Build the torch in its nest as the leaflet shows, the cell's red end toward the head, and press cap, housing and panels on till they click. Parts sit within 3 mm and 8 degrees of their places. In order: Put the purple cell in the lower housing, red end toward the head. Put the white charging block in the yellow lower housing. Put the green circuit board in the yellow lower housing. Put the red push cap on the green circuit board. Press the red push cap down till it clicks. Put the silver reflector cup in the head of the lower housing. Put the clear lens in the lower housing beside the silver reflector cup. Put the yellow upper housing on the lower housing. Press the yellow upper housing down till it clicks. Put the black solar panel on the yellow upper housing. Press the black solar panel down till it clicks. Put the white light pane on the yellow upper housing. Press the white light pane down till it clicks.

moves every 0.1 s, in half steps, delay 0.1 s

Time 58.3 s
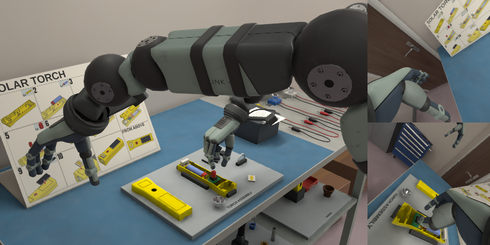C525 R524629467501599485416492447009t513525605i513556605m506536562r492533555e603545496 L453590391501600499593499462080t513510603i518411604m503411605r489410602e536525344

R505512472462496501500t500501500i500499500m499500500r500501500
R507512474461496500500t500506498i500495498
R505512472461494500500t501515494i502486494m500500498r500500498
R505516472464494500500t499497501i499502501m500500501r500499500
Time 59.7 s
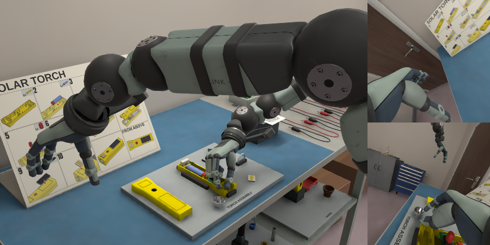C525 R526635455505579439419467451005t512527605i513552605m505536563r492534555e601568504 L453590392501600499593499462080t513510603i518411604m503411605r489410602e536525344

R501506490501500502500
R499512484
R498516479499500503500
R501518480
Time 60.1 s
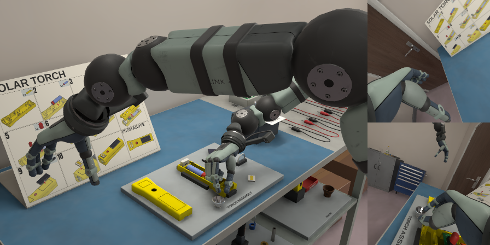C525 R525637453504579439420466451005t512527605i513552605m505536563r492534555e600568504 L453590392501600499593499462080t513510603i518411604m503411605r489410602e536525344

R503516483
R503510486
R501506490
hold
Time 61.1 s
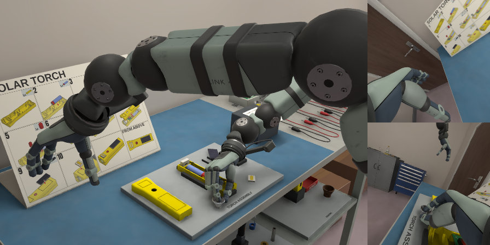C525 R525641450504579439420466451000t512532604i513549605m505536563r492534555e598570503 L453590392501600499593499462080t513510603i518411604m503411605r489410602e536525344

Rt500503500i500495500
hold
R502494499t501505498i501495498m500500499
R502488499t501508497i501493497m500500497r500500497
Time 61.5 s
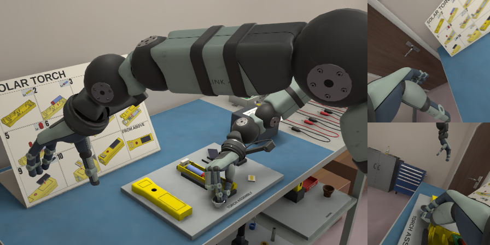C525 R525641450503579439420466451000t512533605i513546606m505536563r492534555e598570503 L453590391501600499593499462080t513510603i518411604m503411605r489410602e536525344

R502476496
R502466496t501509497i501492497m500500497
R502468499t501508498m500500497r500500498
R502476499r500500498
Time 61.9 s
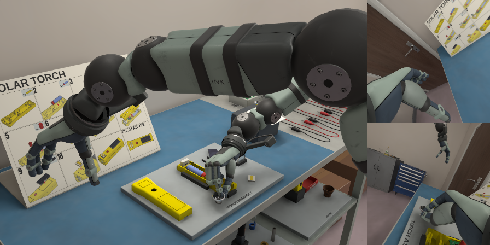C525 R525635449503579439420466451000t512535604i514545605m505536559r492534552e600567503 L453590392501600499593499462080t513510603i518411604m503411605r489410602e536525344

R502486499
Rm500500497r500500498
hold
hold
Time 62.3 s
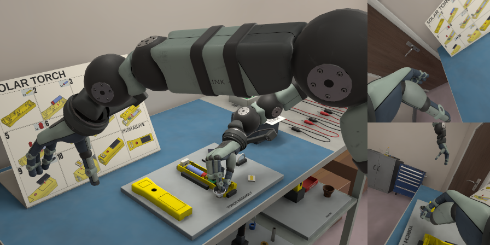C525 R525633450504579439420466451000t512535605i514546606m505537556r492534550e601566503 L453590392501600499593499462080t513510603i518411604m503411605r489410602e536525344

R502496499503498501500m500501498r500501499
R502492499507496500500
R503488501516490499500
R504484502523486502500
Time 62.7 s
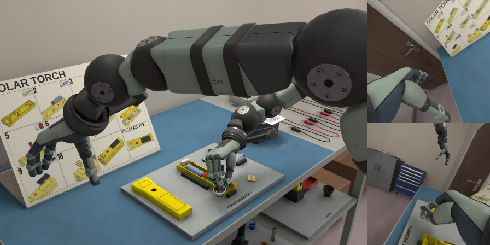C525 R525632450505581442421468448000t512535605i514546606m505538554r492535549e600563502 L453590392501600499593499462080t513510603i518411604m503411605r489410602e536525344

R504480502528482503500
R504480502531480503500
R504484502534478504500
R507490503534478504500
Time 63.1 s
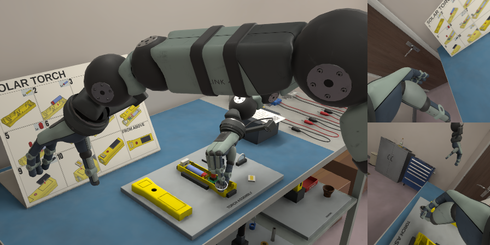C525 R526630452509590458428477434000t512535605i514546606m505538554r492535549e598555499 L453590392501600499593499462080t513510603i518411604m503411605r489410602e536525344

R507492503533478507500e484460472
R507494503532480508500e485464471
R505496504533480509500
R507498503531478510500
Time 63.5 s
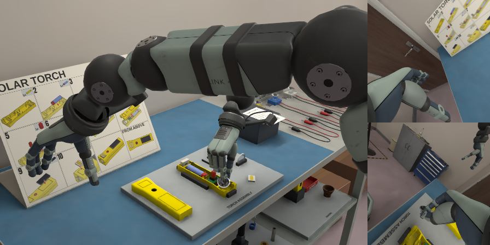C525 R527629454509599486442494419000t512535605i514546606m505538554r492535549e594543490 L453590391501600499593499462080t513510603i518411604m503411605r489410602e536525344

R507498503531478510500
R508498504532480512500
R508498504532480515500
R509498503530478516500
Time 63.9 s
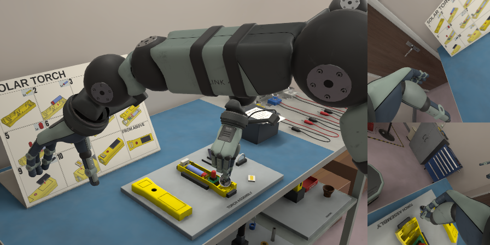C525 R528629456501599510455510411000t512535605i514546606m505538554r492535549e593535483 L453590391501600499593499462080t513510603i518411604m503411605r489410602e536525344

R511500505528478517500
R509500506528480517500
R509500506528480517500
R509498506527480518500
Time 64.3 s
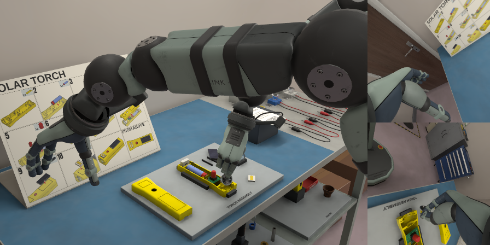C525 R529629458487595528466522409000t512535605i514546606m505538554r492535549e593530478 L453590391501600499593499462080t513510603i518411604m503411605r489410602e536525344

R511500505526480521500
R512502507526478521500
R510506508524480522500
R508510509523480520500
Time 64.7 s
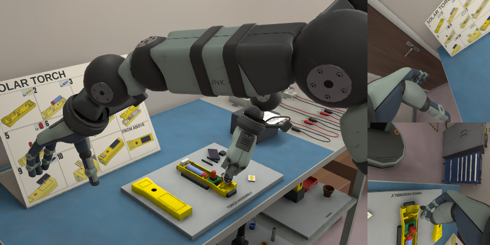C525 R531629460466583543477538410000t512535605i514546606m505538554r492535549e595526474 L453590391501600499593499462080t513510603i518411604m503411605r489410602e536525344

R507514510519484518500e497508509
R503514508516488516500
R502512506509492511500
R501508504
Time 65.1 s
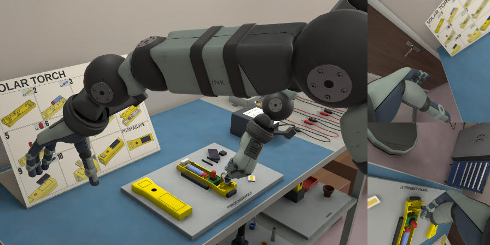C525 R531631462452573549481546413000t512535605i514546606m505538554r492535549e595527475 L453590391501600499593499462080t513510603i518411604m503411605r489410602e535525344

R501504502501498502500
hold
hold
hold
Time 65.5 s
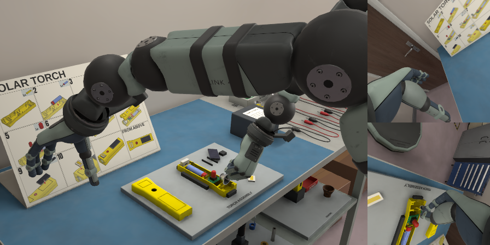C525 R531632463449571549482547414000t512535605i514546606m505538554r492535549e594528476 L453590391501600499593499462080t513510603i518411604m503411605r489410602e536525344

hold
R506504501
R509508503
R507510503
R503510501
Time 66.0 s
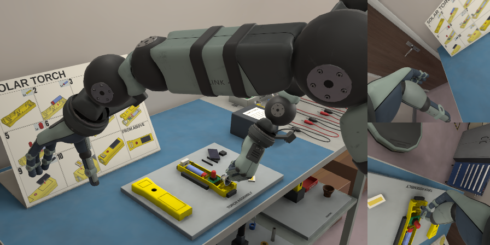C525 R532634464449571549482547414000t512535605i514546606m505538554r492535549e594529477 L453590391501600499593499462080t513510603i518411604m503411605r489410602e536525344

R502512499
R502510499
R503506501
R503506501
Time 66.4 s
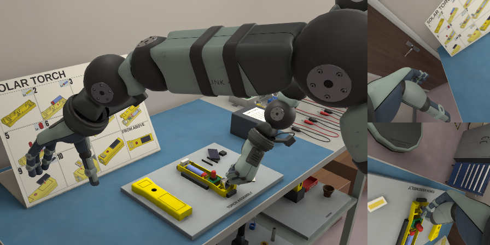C525 R531636464449571549482547414000t512535605i514546606m505538554r492535549e593530478 L453590391501600499593499462080t513510603i518411604m503411605r489410602e536525344

R502506499
R502506499
R502506499
R502504499
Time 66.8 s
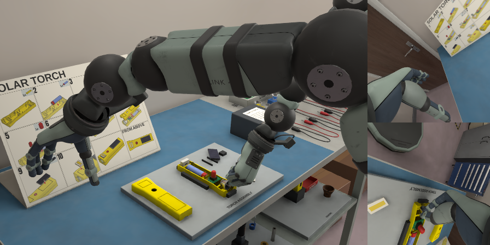C525 R532638464449571549482547413000t512535605i514546606m505538554r492535549e592531478 L453590391501600499593499462080t513510603i518411604m503411605r489410602e536525344

hold
R502500499
hold
hold
hold
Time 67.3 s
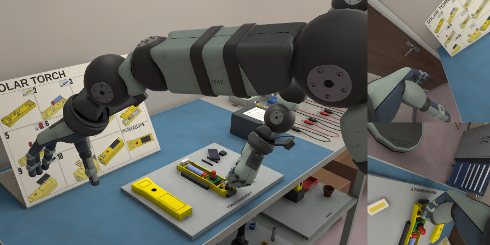C525 R532638464449571549482547413000t512535605i514546606m505538554r492535549e591531478 L453590391501600499593499462080t513510603i518411604m503411605r489410602e536525344

Rt501504499i501496499
Rt500501500i500499500
Rt500499500i500501500
hold
Rt500499500i500501500
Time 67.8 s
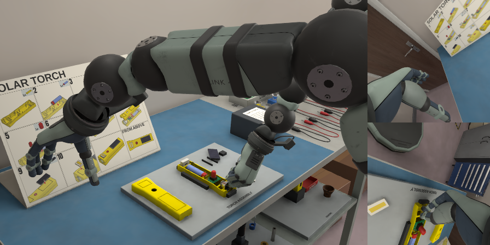C525 R532638464449571549482547413000t512534605i513547606m505538554r492535549e591531478 L453590391501600499593499462080t513510603i518411604m503411605r489410602e536525344

Rt500499500i500501500
Rt500494499i499505499
Rt500493499i499506499m500498503r500499503
Ri499505500m500499503r500499505
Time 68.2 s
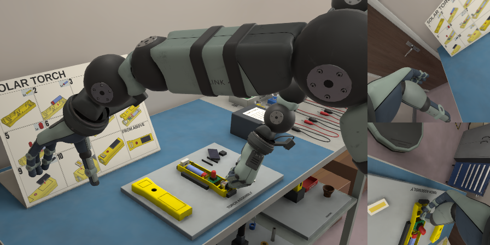C525 R532638464449571549482547413000t512531604i513549605m505538554r492535549e591531478 L453590391501600499593499462080t513510603i518411604m503411605r489410602e536525344

Ri500502500
R503496498m500499503r500500504
R506494494t501500501m500500505
R512488492500502500500
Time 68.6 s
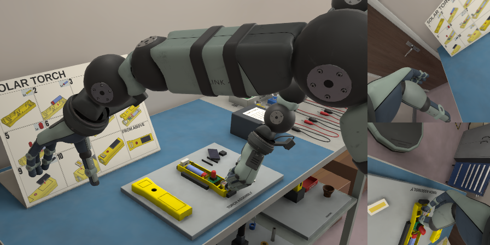C525 R532638464449571549482547413005t512526604i513552605m505536558r492534554e592531478 L453590391501600499593499462080t513510603i518411604m503411605r489410602e536525344

R516476492499504498500m500501503
R519466499494508494500t500495500i499504500
R518462512491512489500t500492499i499508500m500500501
R513466527486518486500t500489499i500511500m500500501
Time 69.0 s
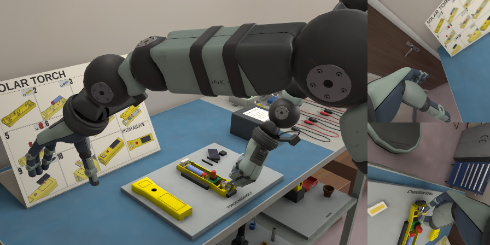C525 R535633463453574549480545413008t513525605i513554605m505536562r492534555e598526477 L453590391501600499593499462080t513510603i518411604m503411605r489410602e536525344

R508476538482524483500t500488500i500512500
R507486546479526483500
R506494549477526484500
R508496548476526485500
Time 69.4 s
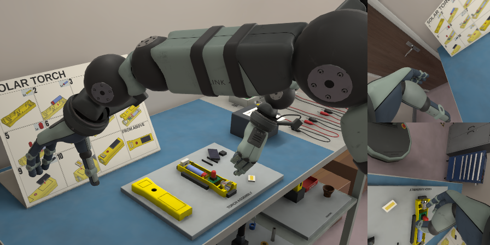C525 R537629472471585544470536412027t512512605i513567605m505536562r492534555e604527480 L453590391501600499593499462080t513510603i518411604m503411605r489410602e535525344

R508498548476526485500
R508498548477526487500
R508498548475526488500
R510498547474526491500
